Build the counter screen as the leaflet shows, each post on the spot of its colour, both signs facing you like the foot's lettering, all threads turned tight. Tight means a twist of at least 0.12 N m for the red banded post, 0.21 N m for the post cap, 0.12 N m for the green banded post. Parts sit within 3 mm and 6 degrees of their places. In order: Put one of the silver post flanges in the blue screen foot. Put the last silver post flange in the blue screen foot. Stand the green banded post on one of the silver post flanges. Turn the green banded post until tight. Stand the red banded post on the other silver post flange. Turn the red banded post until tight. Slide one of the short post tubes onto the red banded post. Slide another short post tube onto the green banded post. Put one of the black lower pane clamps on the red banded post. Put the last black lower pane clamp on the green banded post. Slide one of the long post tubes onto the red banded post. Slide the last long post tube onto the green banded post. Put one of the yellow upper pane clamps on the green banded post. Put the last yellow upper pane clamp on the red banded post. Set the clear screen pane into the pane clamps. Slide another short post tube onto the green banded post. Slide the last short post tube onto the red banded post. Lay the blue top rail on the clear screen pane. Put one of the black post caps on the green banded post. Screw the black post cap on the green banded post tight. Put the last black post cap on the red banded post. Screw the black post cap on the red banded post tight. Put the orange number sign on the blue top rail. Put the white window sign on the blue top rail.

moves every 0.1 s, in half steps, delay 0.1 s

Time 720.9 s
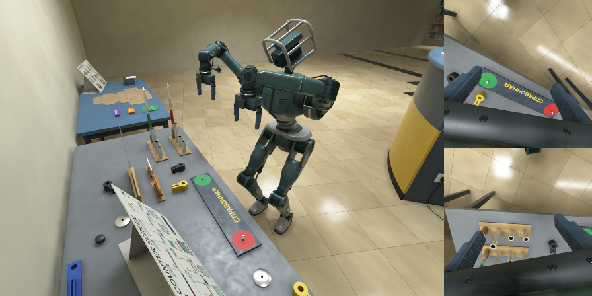C531 R479603567500600500568500427110e496550639 L527606481499600500568501427110e600564465

hold
R500494500 L500494500
R500482500e500482500 L500482500e500482500
R500464500e500464500 L500464500e500464500
R500452500e500454500 L500452500e500454500
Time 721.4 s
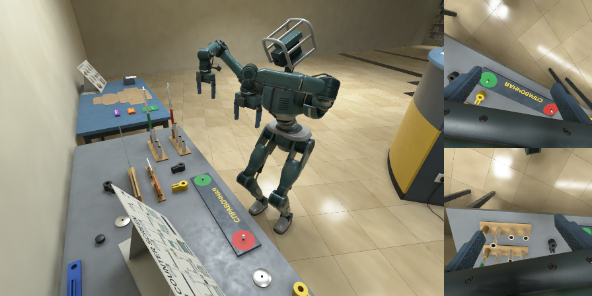C531 R478600567500600500568500427110e496549639 L527603481499600500568501427110e600562465

R500448500e502454499 L500446500e499454503
R500452500e502456499 L500452500e499456503
R500460500e500460500 L500460500e500460500
R500466500e498462501 L500466500e499462498
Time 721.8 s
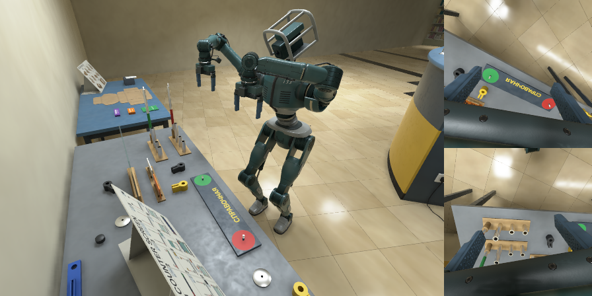C531 R479590567500600500568500427110e496539639 L527593481499600500568500427110e600552465

R500474500e496464502 L500474500e501464497
hold
hold
hold
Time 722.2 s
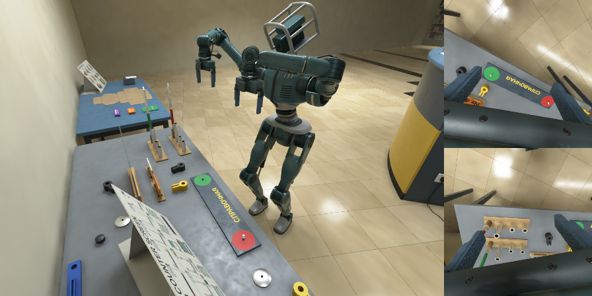C531 R479586567500600500568500427110e496532639 L527589481499600500568501427110e600546465

hold
hold
B500500499
B503503495
B507507489
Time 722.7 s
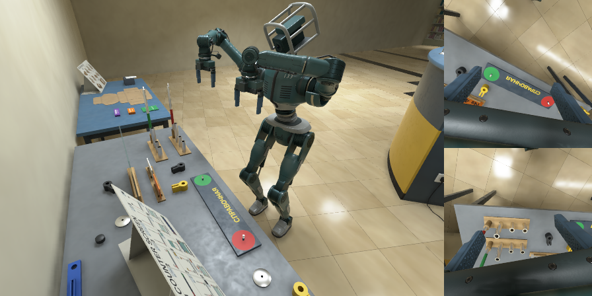C531 R479586567500600500568500427110e496532639 L527588481499600500568501427110e600546465

B512511481
B516515474
B521519467
B525523461
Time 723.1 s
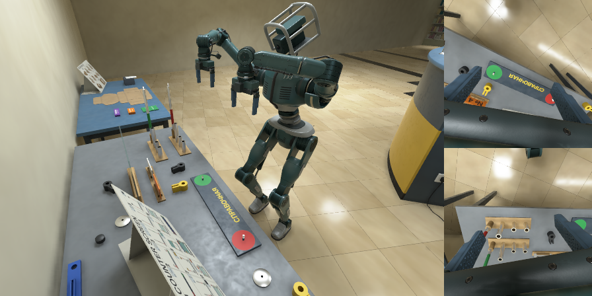C531 R478585567500600500565500424110e499532638 L522588478499600500565500424110e594546459

B529526455
B531528450
B534530446
B537532442
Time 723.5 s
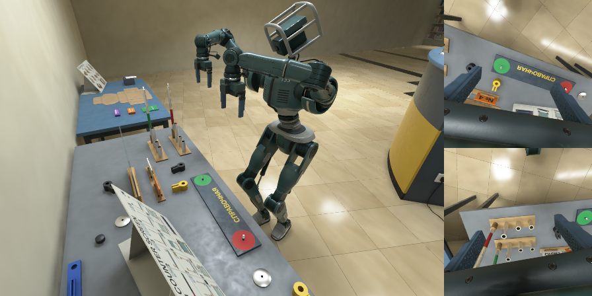C531 R476585566500600500554500416110e506532634 L508588473499600500554500416110e577546444

B540534439
B541536437
B541536435
B541536434
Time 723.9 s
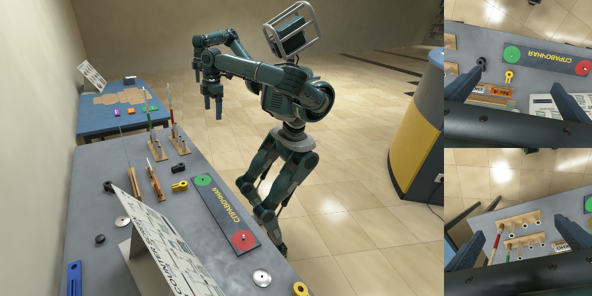C531 R472586567500600500538500408110e514532628 L488588469499600500538500408110e550546428

B542536435
B541536436
B539534439
B537532441
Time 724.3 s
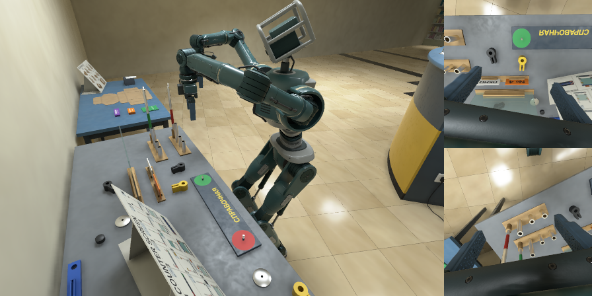C531 R469586568500600500520500402110e522532620 L465588469499600500520500402110e519546417

B535531445
B532529449
B529526455
B525522460
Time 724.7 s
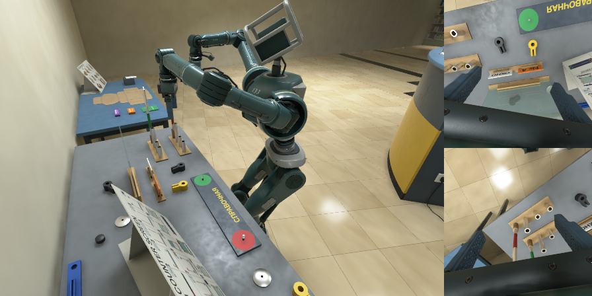C531 R467586569500600500503500400110e528532612 L447588472499600500503500400110e491546412

B521519466
B517516473
B512512480
B508507487
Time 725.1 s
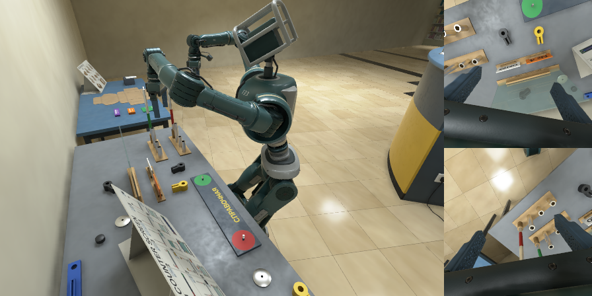C531 R466586570500600500493500400110e531532606 L435588476499600500493500400110e473546412

hold
hold
hold
hold
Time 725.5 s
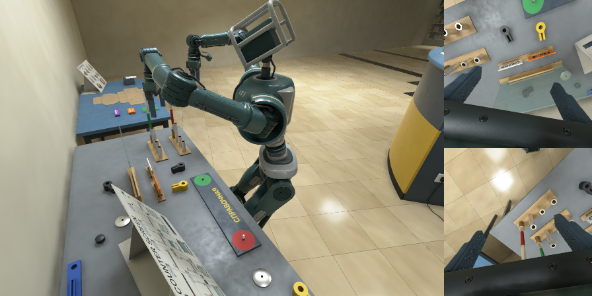C531 R465586571500600500490500400110e531532605 L433588478499600501490500400110e469546412

hold
hold
hold
L461498478500488500500
L422496454498474501500
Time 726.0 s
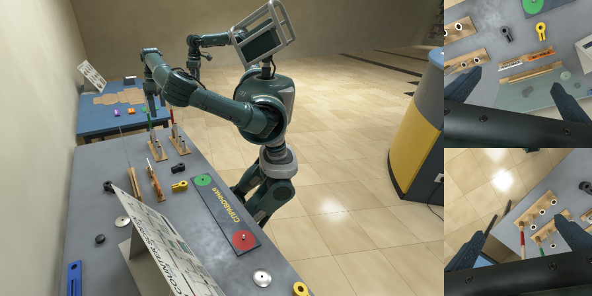C531 R465585571500600500490500400110e531532605 L433588477499600501490501400110e469546412

L407496441500468500500
L411496439500468500472
L415494433500466500500
L418498430498464501500
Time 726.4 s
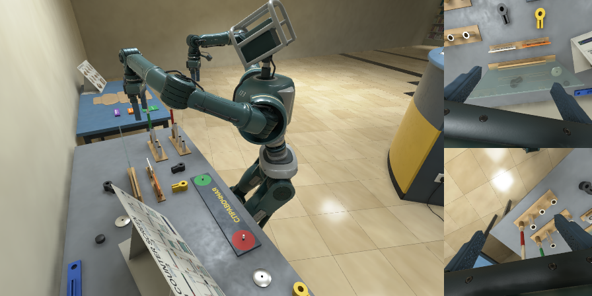C531 R465586571500600500490500400110e531532605 L415587466500600500511501401109e467548414

L421504424498464501500
L430508422498464501500
L438516421498462501500
L446524419499462503500
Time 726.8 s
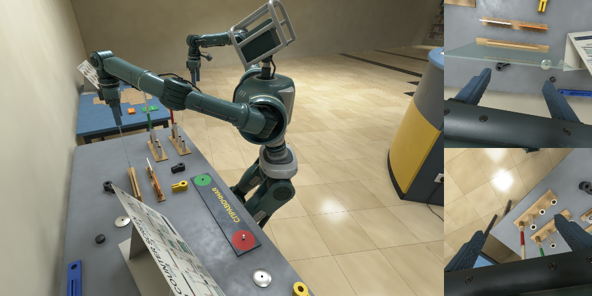C531 R465586571500600500490500400110e531532605 L399588451500600500537500407082e464552419

L456536421499464503500
L464548422500464500500
L475562426500462500500
L486574430498462501500
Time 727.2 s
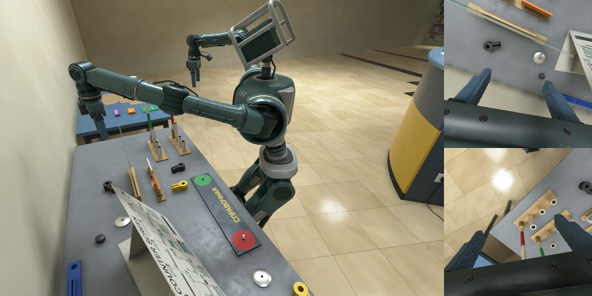C531 R465585571500600500490500400110e531532605 L389595434500600500561500421082e461558423

L498584433498466501500
L507590442500470500500
L513594452501472502500e516526425
L518598461501472502500
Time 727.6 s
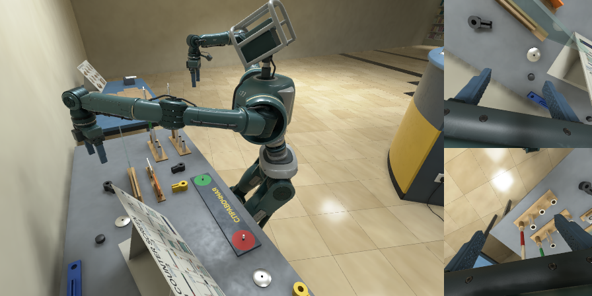C531 R465585571500600500490500400110e531532605 L388613420500600500579499439082e462566411

L524600465500474500500
L526600471500478500500
L528600474500480500500
L529602478500480500500
